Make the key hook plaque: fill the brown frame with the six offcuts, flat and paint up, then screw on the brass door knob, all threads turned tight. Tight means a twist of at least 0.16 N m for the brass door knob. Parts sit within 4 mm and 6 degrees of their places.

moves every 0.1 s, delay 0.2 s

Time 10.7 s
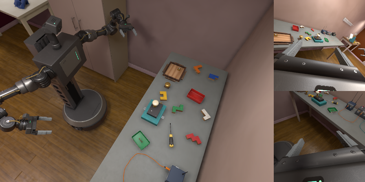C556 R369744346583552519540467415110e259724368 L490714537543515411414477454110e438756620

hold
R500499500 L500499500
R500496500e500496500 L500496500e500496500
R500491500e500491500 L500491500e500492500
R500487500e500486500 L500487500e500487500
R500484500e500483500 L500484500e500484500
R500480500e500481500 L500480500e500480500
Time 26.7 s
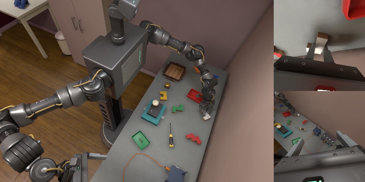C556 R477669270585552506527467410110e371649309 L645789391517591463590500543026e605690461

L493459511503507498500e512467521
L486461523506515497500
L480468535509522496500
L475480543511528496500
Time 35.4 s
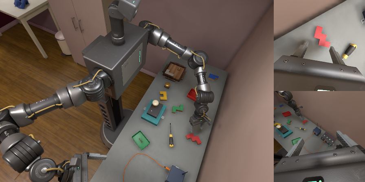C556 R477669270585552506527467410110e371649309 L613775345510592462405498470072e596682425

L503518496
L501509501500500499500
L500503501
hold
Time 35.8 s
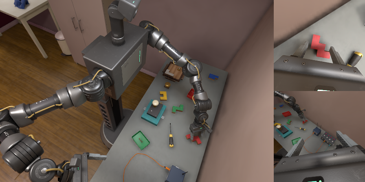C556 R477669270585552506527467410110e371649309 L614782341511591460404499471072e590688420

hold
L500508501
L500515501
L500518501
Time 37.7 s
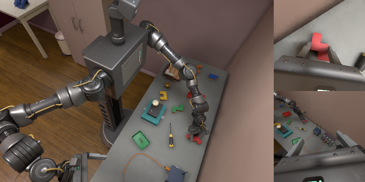C556 R477669270585552506527467410110e371649309 L614790341512591460404500472055e587692418

L497458513501495502500
L496460526502491504500
L494469538503487505500
L494480545503483506500
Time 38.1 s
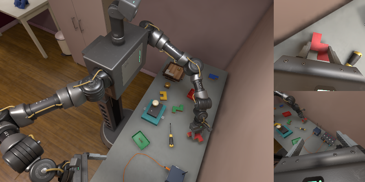C556 R477669270585552506527467410110e371649309 L613775344513591462406499466055e597681427

L493490547503482506500
L493495547503482506500e513496532
L493497548504481505500e511496532
L493496548504481504500e509497531
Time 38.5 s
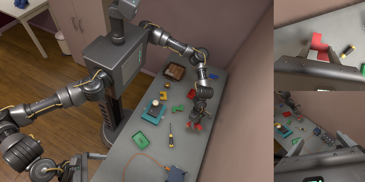C556 R477669271585552506527467410110e371649309 L610767365514594469419493442055e605678443

L492497548503481504500e508498532
L492497549503481504500
L492497549503481504500
L492497548503480503500
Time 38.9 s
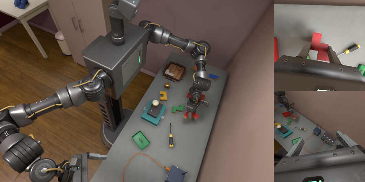C556 R477669270585552506527467410110e371649309 L607766383516596476436492424055e608677457

L493497548503480503500
L493498548504481503500
L492498548504481502500e502495526
L492499548503480501500e502487521
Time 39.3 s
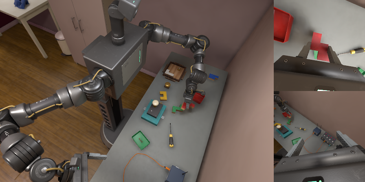C556 R477669270585552506527467410110e371649309 L604764405517597485463493407055e610676469

L493499548503480501500e502485522
L493500548503481501500e501484520
L492501548504481501500e500488519
L492501547504481500500e500489518
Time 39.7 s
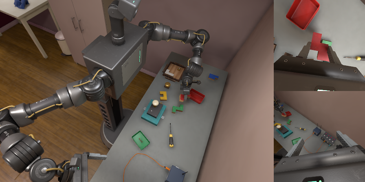C556 R477669270585552506527467410110e371649309 L601764423519598493487496401055e610671479

L493502546503481500500e499489520
L493502546503481499500e498493521
L492502547504481499500e496499522
L492503547504481498500e496501524
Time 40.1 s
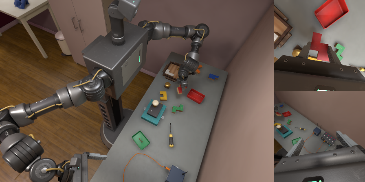C556 R477669270585552506527467410110e371649309 L597764443519598503515500401055e610667488

L493504547503482498500e493501527
L493504547503482498500
L493504547504481497500
L492504546504481496500
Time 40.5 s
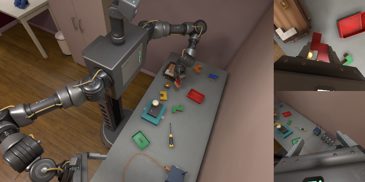C556 R477669270585552506527467410110e371649309 L594766463520597513542504409055e607667500

L492504546504481496500
L493504546503482495500
L493504547503482495500
L492506546503483495500
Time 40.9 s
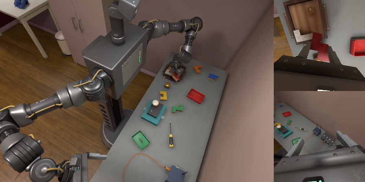C556 R477669270585552506527467410110e371649309 L591767482520595524565505425055e602669511

L493509544503483494500
L494517539503485494500
L495523532503488496500
L497523519501493497500
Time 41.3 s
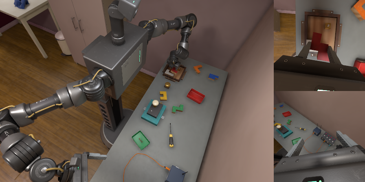C556 R477668271585552506527467410110e371649309 L587772503520592534584501446055e595671523

L499518508500497499500
L500510502
L500503500500500500500
L499500499
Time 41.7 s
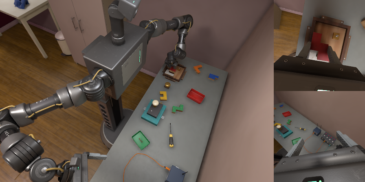C556 R477669271585552506527467410110e371649309 L587780509520591536588500452055e593675525

hold
Le498502502
L501502500
L501504501
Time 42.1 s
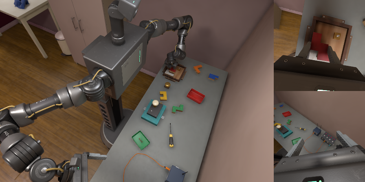C556 R477669270585552506527467410110e371649309 L586780508520591536587500451055e592675525

L501505500499500500500e495504505
L500505500e494505506
L500505500e496505503
L500504500
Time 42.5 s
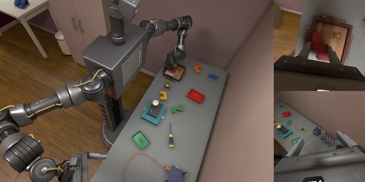C556 R477669270585552506527467410110e371649309 L587782508520591536587500452055e591677527

L500505500
L500505500
L500505500
L499505500
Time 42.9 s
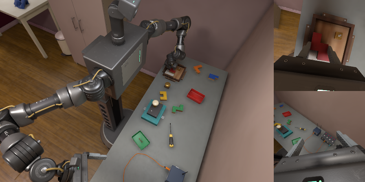C556 R477669271585552506527467410110e371649309 L587784509520591536587500452055e590678527

L499505500
L499504500
L499504499
L499505499
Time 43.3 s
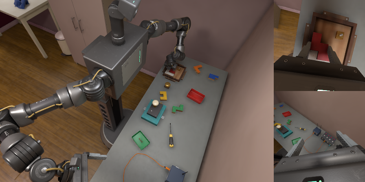C556 R477669271585552506527467410110e371649309 L586786509520591536587500451055e590680526

hold
hold
hold
L500500500500500500510
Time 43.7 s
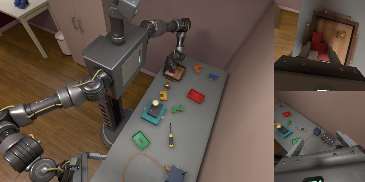C556 R477669270585552506527467410110e371649309 L586788508520591536587500451055e591681525

L500500500500500500507
hold
hold
L500499500
L500491500
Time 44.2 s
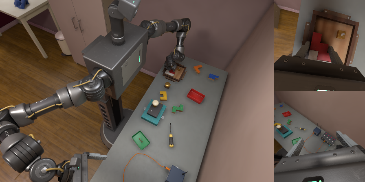C556 R477669270585552506527467410110e371649309 L586788508520591536587500451062e591681525

L502482500500499500500
L512474498497494497500
L525471496493489494510
L538477493489484492500
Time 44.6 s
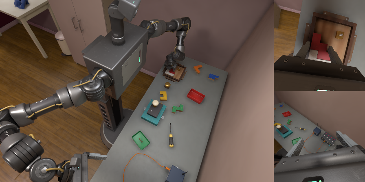C556 R477669270585552506527467410110e371649309 L588781508520591535589497454062e590676528

L548487491486480491500
L554492490484477490500
L555494490484476491500
L554496489484476492500e500493502
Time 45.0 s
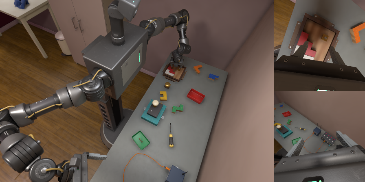C556 R477669271585552506527467410110e371649309 L604774505523594525596482478072e585669536

L554497489483477492500e502496498
L554497489483477493500e504497497
L553498490483476494500
L554500490483476495500
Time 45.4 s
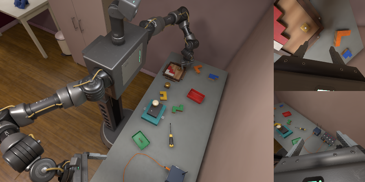C556 R477669270585552506527467410110e371649309 L630773500529595510593470523072e586667535

L554503490483476496500
L554504490483476497500
L553505489483476498500
L553506489483477499500
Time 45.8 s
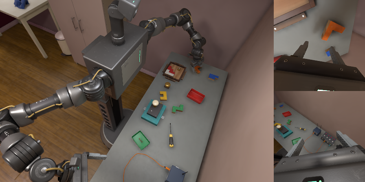C556 R477669271585552506527467410110e371649309 L653773496533594497576476560072e591670529

L550508491484478499500
L545512492485480500500
L537517493487483500500
L523518495492490500500
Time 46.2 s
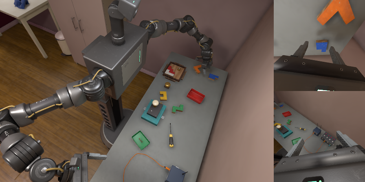C556 R477669271585552506527467410110e371649309 L672776493536592487555490583072e598679515

L510517497497495500500
L503510499
hold
hold
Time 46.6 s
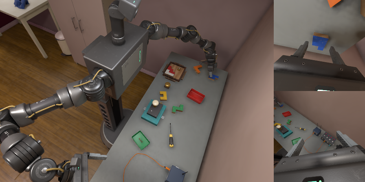C556 R477669270585552506527467410110e371649309 L681783491538591482543500590072e600687504

hold
L499508500
L499515500
L500517500
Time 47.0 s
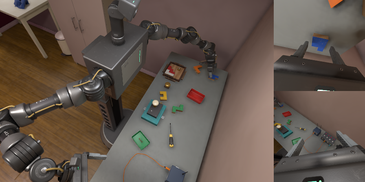C556 R477669271585552506527467410110e371649309 L681783491538591483543499590072e600688504

L501513500500500500500
L500508500
L500503500
hold
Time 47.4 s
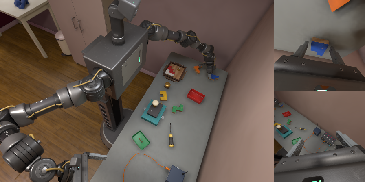C556 R477669270585552506527467410110e371649309 L681790491537591482543500590072e600693497

L500500500500500500471
hold
hold
hold
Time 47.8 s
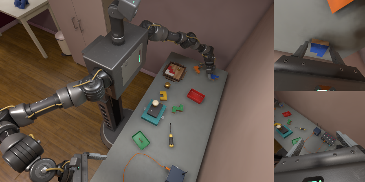C556 R477669271585552506527467410110e371649309 L681790491538591482543500590066e600694497

hold
hold
L499490500
L498479500500502500500
L490468500503509501500e500464534
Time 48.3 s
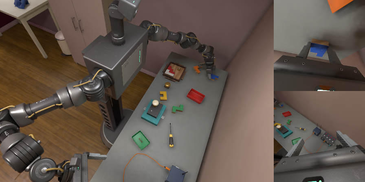C556 R477669271585552506527467410110e371649309 L681790491537591482543500590055e600692499

L479465499507518503500
L469471499509525504500
L465482497510530504500
L464492497509532504500
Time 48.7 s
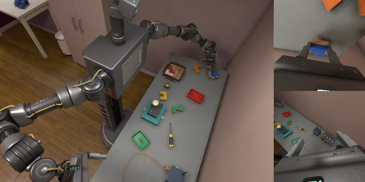C556 R477669271585552506527467410110e371649309 L673776491531593482562494578055e599677513

L464498497507533505500
L464501497504533507500
L465502496501532507500
L467503496499530506500
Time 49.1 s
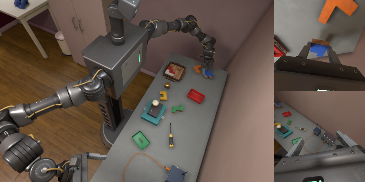C556 R477669270585552506527467410110e371649309 L660774489518597482589492545055e598671518

L470503496497526505500
L477502497497520504500
L485501498498514503500
L493500499
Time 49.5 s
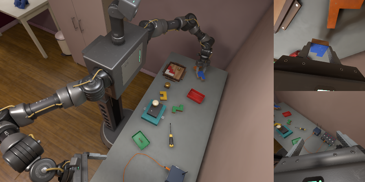C556 R477669270585552506527467410110e371649309 L647775488502597476600500506055e597670520

L498500500500502501500
hold
hold
B500500501
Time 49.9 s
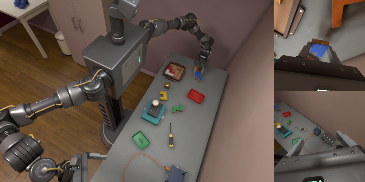C556 R477669271585552506527467410110e371649309 L644775487497597475600502496055e597670519

B500500510
B500500526
R501500500 L500500502 B500500544
R502499501 B500500557
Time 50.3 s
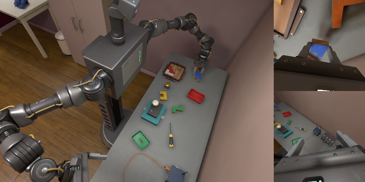C556 R482669271585552509530467410110e375649306 L642775493498597475600502500055e594670523

R503499502 L500501503 B500500563
B500500563
B500500556
B500500545
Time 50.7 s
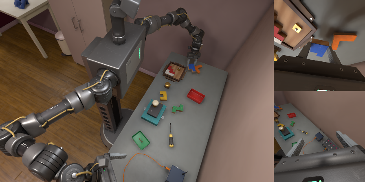C556 R510668276582552524545467417110e398649291 L626775524503597475598502518055e574670545

B500500529
R498500498 L500499498
R497500498 L501499497
hold
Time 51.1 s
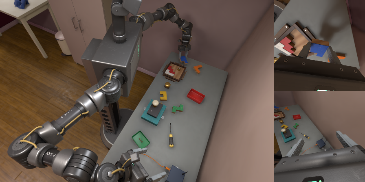C556 R524668281579552532553467422110e411649284 L616775538505597475596502527055e561670554

hold
hold
hold
L495500498499505500500
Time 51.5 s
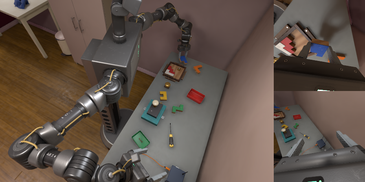C556 R523669280579552531553467422110e410649285 L616775537505597475596502527055e562670554

L489500494499512501500
L482500491497519501500
L477501488496525501500
L474503487494528501500
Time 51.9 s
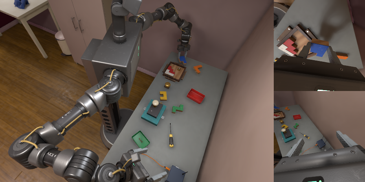C556 R523668280579552531553467422110e410649285 L614775535501596474599503516055e562669554

L473505486493529501500
L474507487492527500500
L477508489492524500500
L482509491494518500500
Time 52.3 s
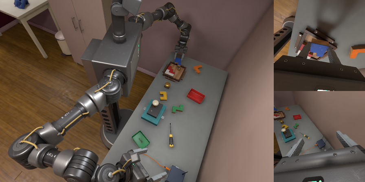C556 R523668280579552531553467422110e410649285 L603777530488594467597503475055e562670553

L489508494496512500500
L495505497
L499501499499502500500
hold
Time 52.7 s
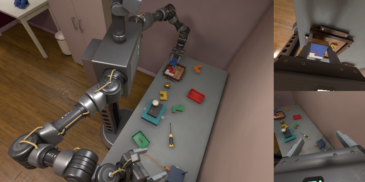C556 R523668280579552531553467422110e410649285 L596780526480591464588500453055e564672552

hold
L500500501
L500502501
L501504501499499500500
L501505501
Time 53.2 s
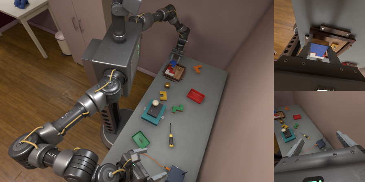C556 R523668280579552531553467422110e410649285 L596780527480591463588500452055e564672552

L500505501
L500504500
L500504499
L500505499
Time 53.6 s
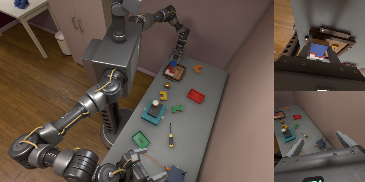C556 R523668280579552531553467422110e410649285 L596783527480591462588500453055e564674551

L500505499
L500505499
L500505500
L499505501
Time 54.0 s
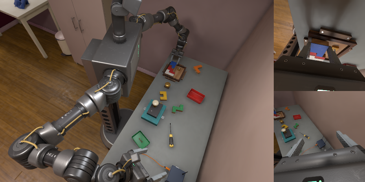C556 R523669280579552531553467422110e410649285 L596785526480591462588499453055e565675550

L499505501
L499505500
L500505500
L500503500
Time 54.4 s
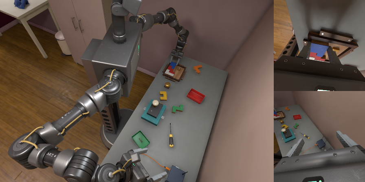C556 R523668280579552531553467422110e410649285 L596787527480591462588500453055e565677549

hold
hold
hold
L500501500500500500510
L500501500500500500507
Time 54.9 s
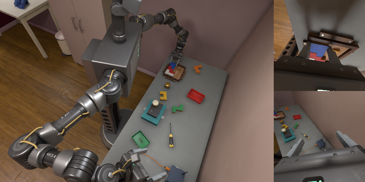C556 R523669280579552531553467422110e410649285 L596788527481591463588499453055e565677549

hold
hold
L500496500
L500487500
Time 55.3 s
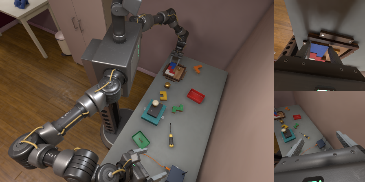C556 R523668280579552531553467422110e410649285 L596788527480591463588500453062e565677549

L499474497e494480511
L498463493e491473514
L495460483501498499500e488473517
L491464471503496499500e487477515
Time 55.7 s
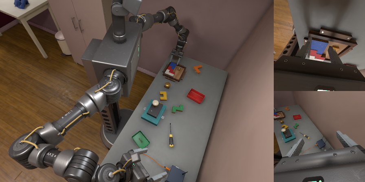C556 R523668280579552531553467422110e410649285 L596778525481591463588499453062e563670553

L488474459503495499510
L487485452504494499500
L486492450504493499500
L487494448504493498500
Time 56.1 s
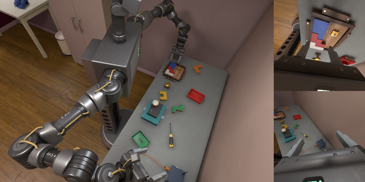C556 R523668280579552531553467422110e410649285 L592767512485593465591499458065e559664557

L486496448503493498500
L486497448503493498500e519502483
L484498450502493499500
L484498449502493499500
